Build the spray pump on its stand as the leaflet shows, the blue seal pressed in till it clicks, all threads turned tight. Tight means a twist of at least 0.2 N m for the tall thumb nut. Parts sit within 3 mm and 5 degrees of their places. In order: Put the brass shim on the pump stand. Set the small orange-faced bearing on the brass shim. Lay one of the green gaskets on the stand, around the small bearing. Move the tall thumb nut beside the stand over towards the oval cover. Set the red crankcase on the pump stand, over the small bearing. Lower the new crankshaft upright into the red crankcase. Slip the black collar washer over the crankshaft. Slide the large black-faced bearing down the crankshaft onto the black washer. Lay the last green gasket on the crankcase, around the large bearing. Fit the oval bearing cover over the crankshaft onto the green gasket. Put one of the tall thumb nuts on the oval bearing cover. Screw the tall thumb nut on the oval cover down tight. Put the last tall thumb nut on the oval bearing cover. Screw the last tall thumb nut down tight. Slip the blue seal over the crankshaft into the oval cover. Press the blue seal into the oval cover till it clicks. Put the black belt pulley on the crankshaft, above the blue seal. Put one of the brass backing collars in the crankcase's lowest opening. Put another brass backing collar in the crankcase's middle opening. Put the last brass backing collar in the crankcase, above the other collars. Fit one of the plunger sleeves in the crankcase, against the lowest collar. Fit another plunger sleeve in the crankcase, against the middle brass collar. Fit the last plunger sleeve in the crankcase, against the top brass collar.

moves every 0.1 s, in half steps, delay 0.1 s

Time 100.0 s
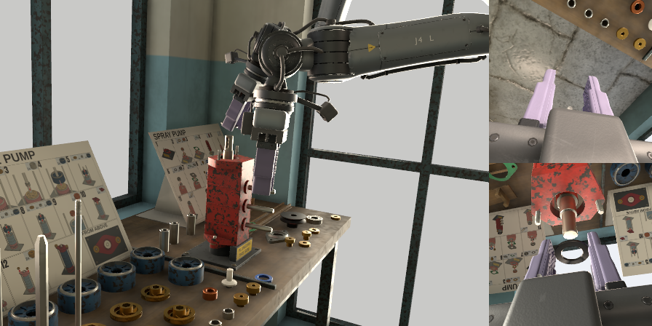C511 R492533535463591518457500410041e551484604 L509547439494600494515507599036e600476430

Re473484521
R500502497503498505500e452480519
R500508497512496514500e413470512
R498516501523494523500e384464491
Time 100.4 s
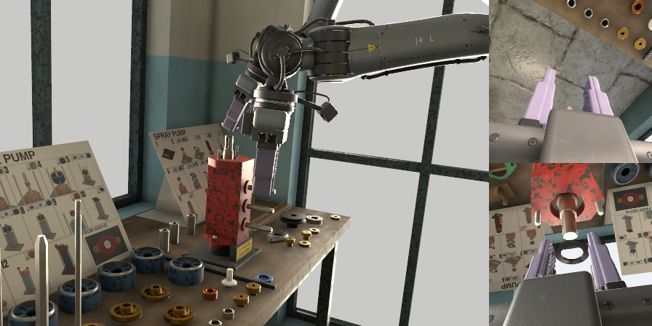C511 R493533534460590519458501409041e543480609 L509547439494600493515507599036e600476430

R500520503532490531500e379468460
R501520502533490533500e401482440
R500518500530492528500e435496438
R502514499522494521500
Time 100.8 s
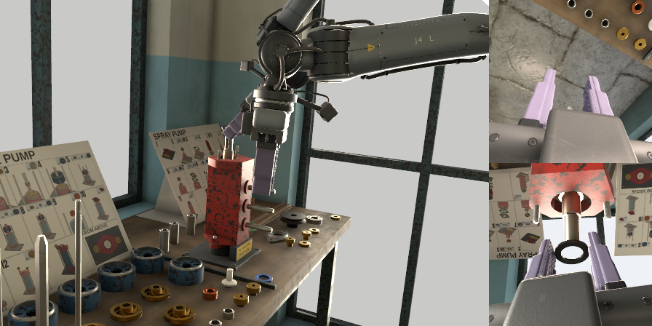C511 R492537535439572535463513408041e518473603 L508547439494600493515507599036e600476430

R502512499514496512500
R500520500
R500530500501500502500
R500534500
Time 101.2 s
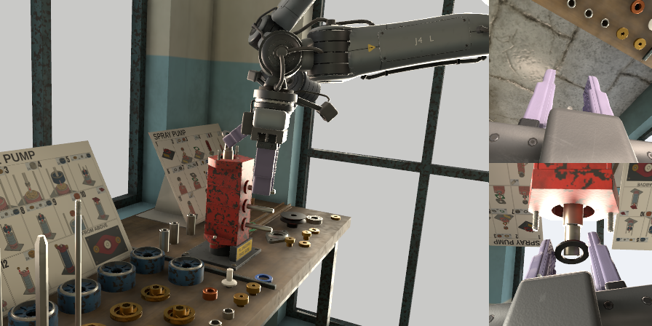C511 R492541535433563539464518409041e513474595 L509547439494600493515507599036e600476430

R500534497
R502524499
hold
R502502499499500498500e494496499
